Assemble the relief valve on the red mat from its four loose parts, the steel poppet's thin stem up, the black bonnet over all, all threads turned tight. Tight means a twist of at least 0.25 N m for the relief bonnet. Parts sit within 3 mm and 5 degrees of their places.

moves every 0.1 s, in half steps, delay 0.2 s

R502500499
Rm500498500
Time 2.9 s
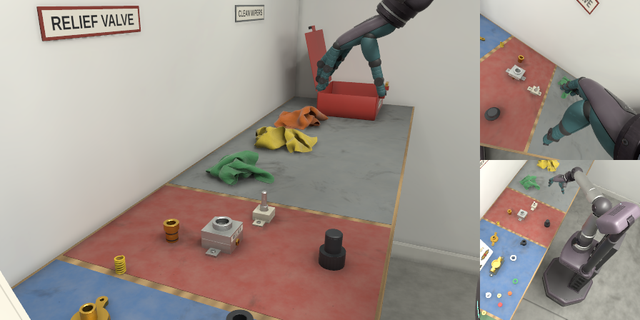C521 R553539450500600500413500550096t515488623i521606624m504606625r487607622l472604602e604463358

Ri498500500m500481499r500489501l500498501
Ri496500500m500456485r500458494l502476507
Ri495500500m502446462r502437467l506446496
Rm502461457r503451448l507440468
Ri498500500m502484470r502479458l505464455
Rl501490466
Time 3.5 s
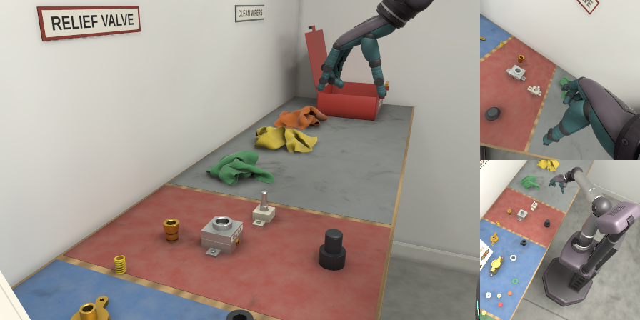C521 R553539449500600500413500550080t515488623i517606624m504560608r488560612l474575609e604463358

Rm500499494l500501485
Rt500501500i500499500m500500496r500501495
R489506498t500512501i500489501l501501497
R470518497t500515501i500487501
R443536492500498500500t500514501i500485501l500500499
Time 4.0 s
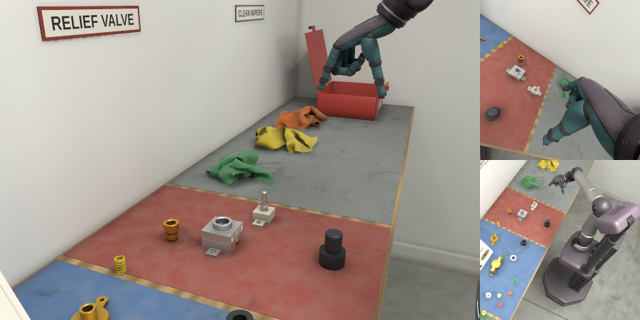C521 R553539449500600500413500550071t515488623i515605624m506544575r490540569l478539561e604463358

R416554489t500513500i500486500
R396568486500496500500t500513500i500487500
R383574485t500514499i500488499m500500498r500500499l500500499
R379576483501496502500t500504500i500497500m500500499r501500500l501500500
R378578482501496502500t500506500i500492500r500500499
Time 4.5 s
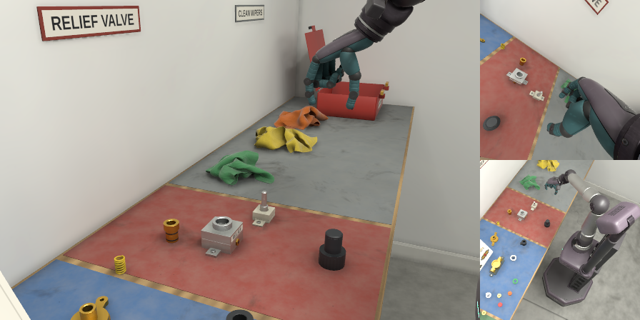C521 R541546448500600500413500549037t515510624i515581625m506544575r490540566l478539560e600463363

R378578482501496502500t500498500i500502500m500500501r500500501
R378578482501496502500
R378578482501496502500
R378578482500496500500t500499500
R378576482500496500500
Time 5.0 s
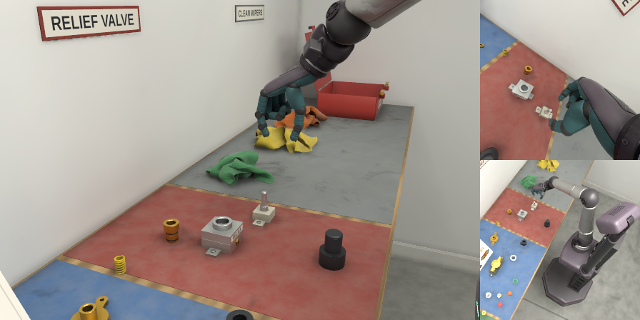C521 R517562445500600500411500546029t515516624i515577625m506544574r490540566l479539560e588466374

R378576482501496502500
R378578482501496502500
R378578482501496502500
R379578483501496502500
R379576483501496502500
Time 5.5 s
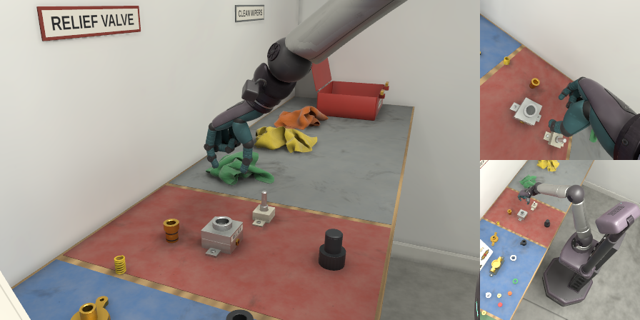C521 R492577442501600500410501544031t515515624i515578625m506544574r490540566l479539560e571474384

R392568484
R412556487
R440538492501498502500
R466522495
hold
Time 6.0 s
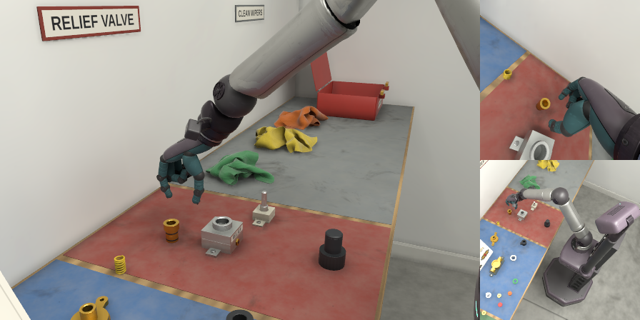C521 R471591439501600500409500542031t515515624i515578625m506544574r490540566l479539560e552487388

hold
hold
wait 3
R504498499
R504496499
hold
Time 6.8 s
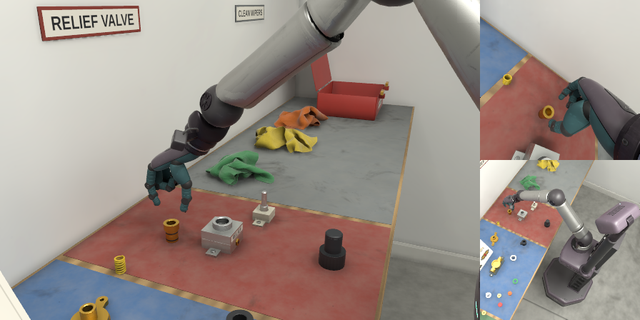C521 R465595438500600501409500541031t515515624i515578625m506544574r490540566l479539560e548490388

hold
hold
R503514500
R502530499
R502546499
R502552499
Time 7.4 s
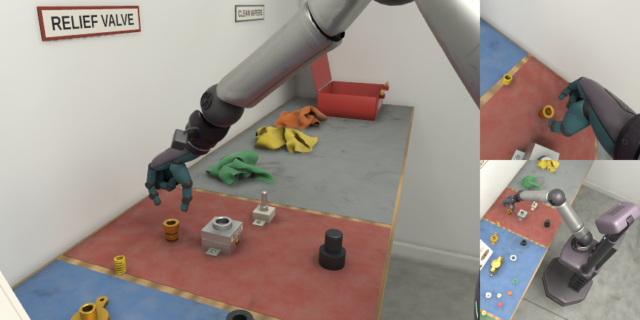C521 R465595438500600501409500541031t515515624i515578625m506544574r490540566l479539560e548490388

R503548500
R504540499
R502524499
hold
hold
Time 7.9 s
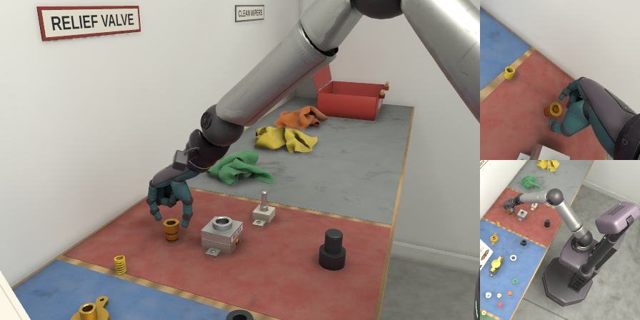C521 R465604438500600501409500541031t515515624i515578625m506544574r490540566l479539560e546494392

R503500500
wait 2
Rt500505500i500496500
hold
Rt500505500i500496500
Rt500504500i500496500
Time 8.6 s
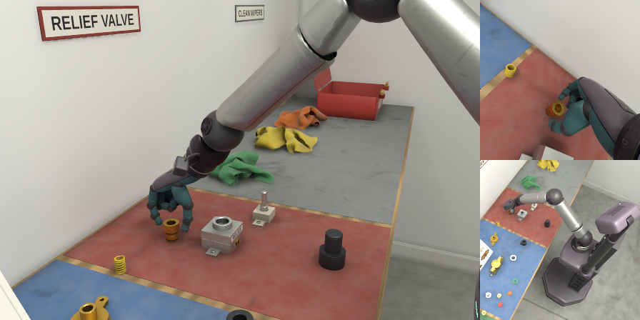C521 R465606438500600501409500541030t515516624i515577625m506544574r490540566l479539560e546495393

Rt500503500
Rt500503500i500497500
Rt500503500i500497500
Rt500504500
Ri499497500
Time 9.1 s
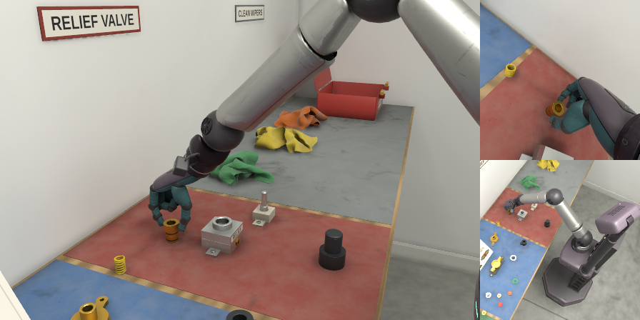C521 R465606438500600501409500541020t515523624i516571625m506544574r490540566l479539560e546495393

Rt499504500i499497500
Rt499500500i500501500
Rt500505499i501496499m500500499r500500499l500500499
Rt501510498i501490498m500500497r500500497l500500497
Rt501513496i501487497
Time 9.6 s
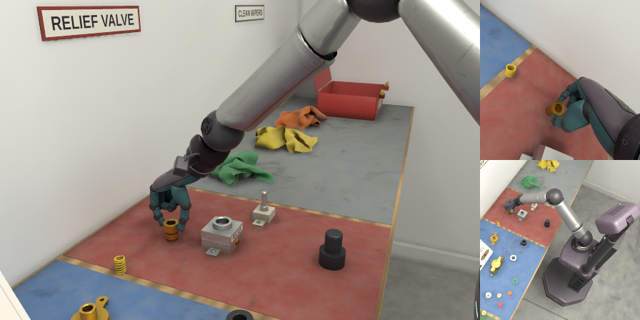C521 R465606438500600501409500541017t515525624i515570625m506544574r490540566l479539560e546495393

R503490500m500500497r500500497l501500497
R503478500t501514497i502487497m500500497r500500497
R507454500m500500497r500500497l501501498
R513430498t501513497m500500497r500500497l500500498
R535414494m500500497r500500497l500500498e537448466
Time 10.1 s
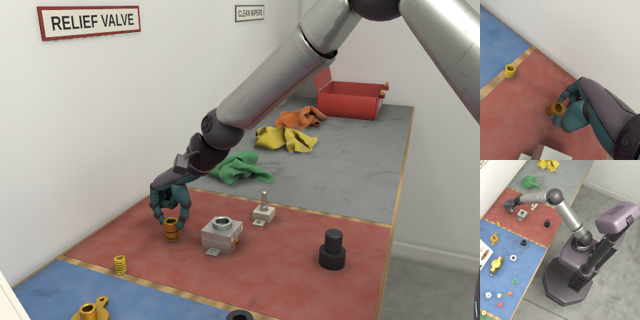C521 R465605438500600501409500541014t515527624i515569625m506544569r490540562l479539556e546494393

R564412493e558436468
R593428489m500500497r500501498l500501498e576432479
R615454489e590438494
R615476489e588450506
R601490489m500501498r499501499l500501499e574462511
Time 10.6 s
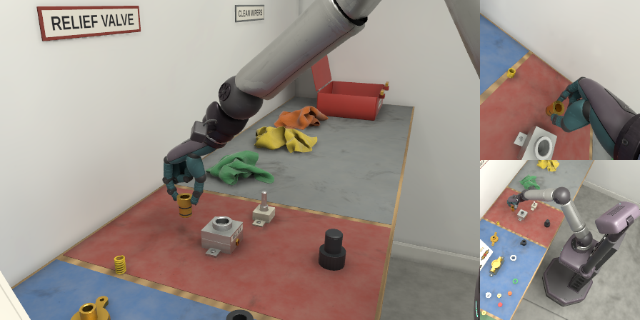C521 R475590437500600501409499541014t515528624i516569625m506544565r491540558l479540552e555484387

R573496492e553476509
Re528488505
Rr500501499l500501499
hold
R504498499
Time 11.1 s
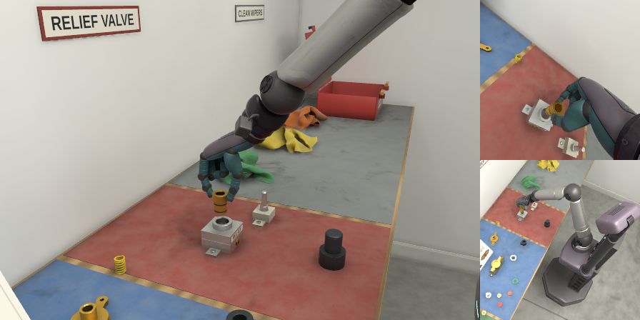C521 R491588435500600501409499541014t515527624i516569625m506545562r490541557l478541551e569476389

hold
hold
R504506499
R504514499
R504522499
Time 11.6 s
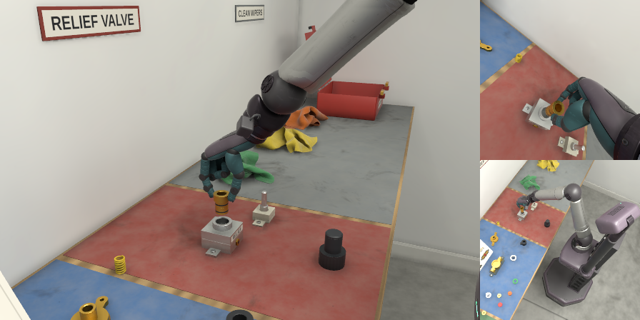C521 R491588435500600501409500541014t515527624i516569625m506545562r490542556l478542551e570476389

R503524500
R503526500
R503528500
R503530500
R502532499
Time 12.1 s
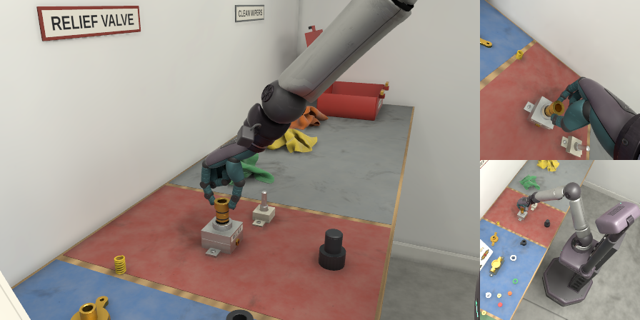C521 R492593435500600500409500541014t515528624i516569625m506545562r490542556l478542551e569478392

R502532499
R502528499
R503518500
hold
hold
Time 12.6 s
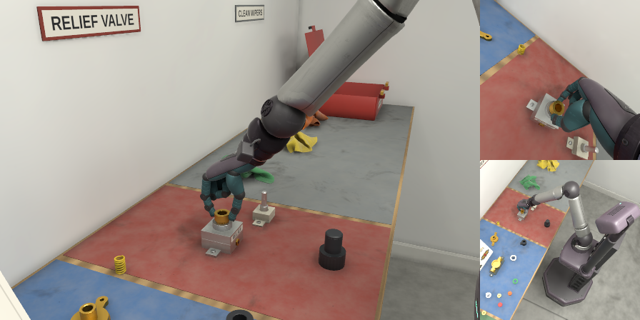C521 R492599435500600501409500541014t515528624i516569625m506545562r490542556l478542551e568481397

hold
Rt501510498i501490498r500501500
Rt500503499i500496499
Rt500499500i500501500r500499500
Rt500497500i500503500r500499500
Rt500495500i500505500
R502500499t500491500i500508500m500499505r500500503l500498504
Ri500504500m500499506r500499504l500499503
Rt500496500m500500506r500499507l501498505
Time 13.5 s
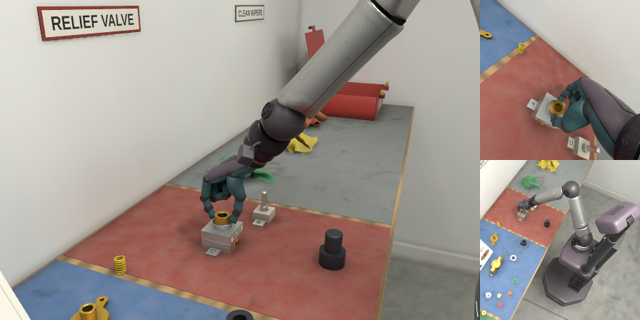C521 R492600435500600501409500541018t515525624i515572625m506545562r490542556l478542551e568481398

R502496499m500500506l500499503
R502484499m500500505r500500504
R504466502m500500504l500500502
R516442516m500500502r500500502
R532428534l501500502
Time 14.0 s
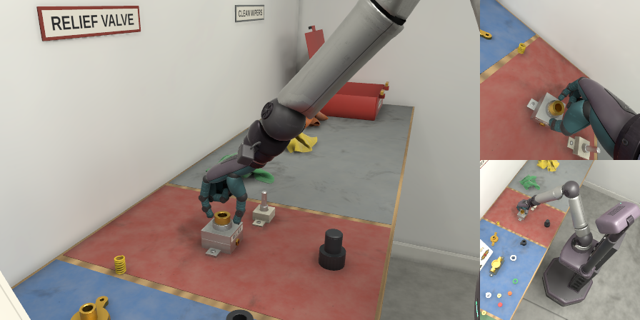C521 R492600435500600501409500541028t515517624i515577625m506544572r490541564l478540556e568481398

R554440565
R574462589l500500501e552492524
R589484606l500500501e556504546
R591494609e553510553
R582496596
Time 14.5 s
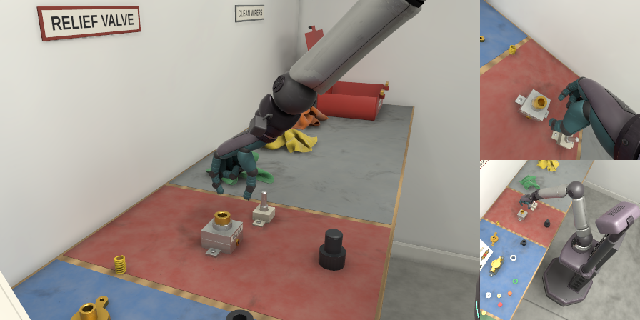C521 R498589443500600501409500541028t515517624i515577625m506544574r490541566l479539559e575477395

R567498575
R542498548
hold
hold
hold
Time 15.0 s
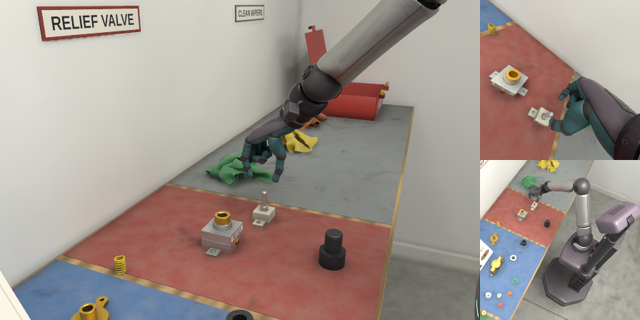C521 R513589461500600500409500541028t515517624i515577625m506544574r490541566l479539559e583478404

hold
R502518499t500505500i500496500
R502538499
R500560497t500505500i500496500
R502568499t500504500i500496500
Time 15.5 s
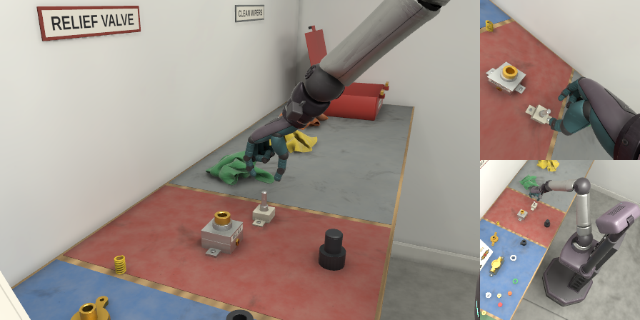C521 R514590463500600501409500541024t515520624i515575625m506544574r490541566l479539559e584479404

R500562497t500499500i500499500
R502548499t500504499i500496499
R500530497t500501500i500498500
Rt500504499i500496499
Rt501509498i501492498m500500497r500500497l500500498
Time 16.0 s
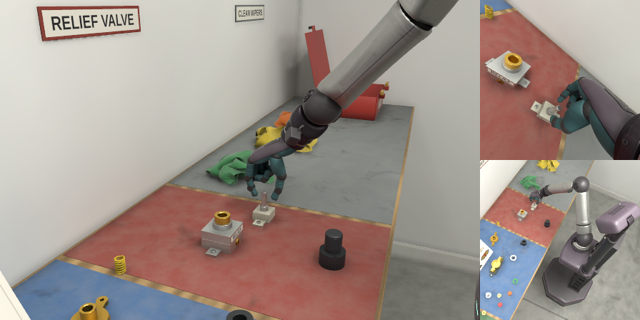C521 R514602462500600500409500541017t515524624i516570625m506544574r490541566l479539559e585485413

Rt500499500i500502500m500500501r499500500l500499500
Rt500501500i500499500m500499500
Rt499495501i499505501m500500502r500500502
Rt500503500i500498500m500500499r501500500l501501500
Rt500508499i500492499m500500497r500500497l501501498
Rt501513497i501488497r500500497l501500497
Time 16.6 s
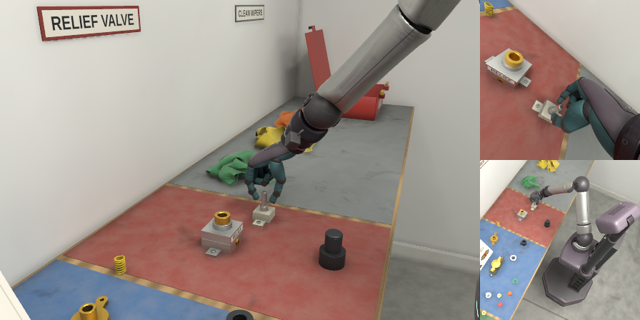C521 R514603462500600500409500541013t515528623i516567624m506543574r490540566l478539559e585486414

Rt500495501i499504501m500500502r500500501l500500501
Rm500500502
Rt499489502i499509502m500500502l500500502
Rt500496501i500503501m500500501
Rt500499500
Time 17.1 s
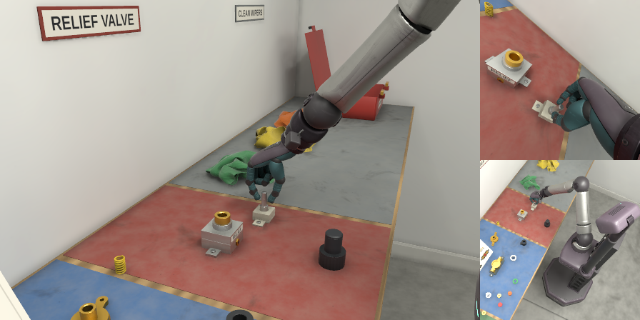C521 R514603462500600500409500541011t515529624i515566625m506543573r490540565l479539559e585486414

Ri500499500
hold
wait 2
Rt500504500i500494500
hold
Rt500504500i500494500
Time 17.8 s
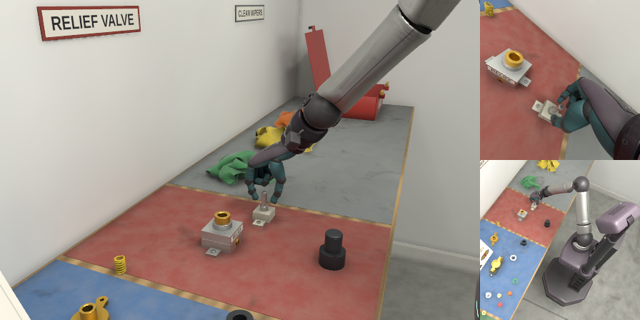C521 R514603462500600500409500541016t515525624i515569626m506543574r490540566l479539559e585486414

Rt500504500i501494500
Rt500504500i501494500
Rt500504500i501494500
Rt499504500i500494500
Rt500504500i500496500
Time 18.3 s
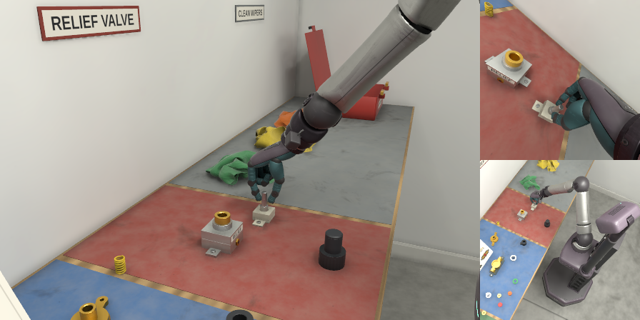C521 R514603462500600500409500541006t515531624i516560626m506543574r490540566l479539559e585486414

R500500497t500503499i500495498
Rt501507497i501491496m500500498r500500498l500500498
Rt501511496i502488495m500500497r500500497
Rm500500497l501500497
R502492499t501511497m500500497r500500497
